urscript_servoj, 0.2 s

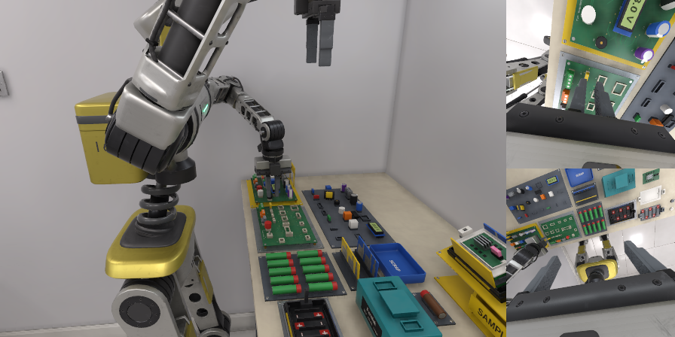R joints 148 16 -107 85 -35 98 -115, 338 -37 497, 0 0 -100, 0 -100 0, 110. L joints 76 77 -106 134 -114 72 -22, 277 278 69, 0 0 -100, 99 12 0, 15. Torso joints 473. Base. Camera 197 -693 523, 2 94 -35, 100 -3 -3
servoj([2.5892, 0.2843, -1.8594, 1.4876, -0.6148, 1.7163, -2.0124]) # right
rq_move(0) # right
servoj([1.3346, 1.3411, -1.8566, 2.3396, -1.9813, 1.2494, -0.3760]) # left
rq_move(220) # left
set_torso([0.473])
set_base([0.000, 0.000, 0.0000])

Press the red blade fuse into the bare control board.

servoj([2.5889, 0.2852, -1.8597, 1.4906, -0.6154, 1.7140, -2.0115]) # right
servoj([1.4106, 1.3142, -1.8534, 2.2125, -1.8746, 1.2510, -0.1561]) # left
set_base([0.000, 0.000, -0.0004])
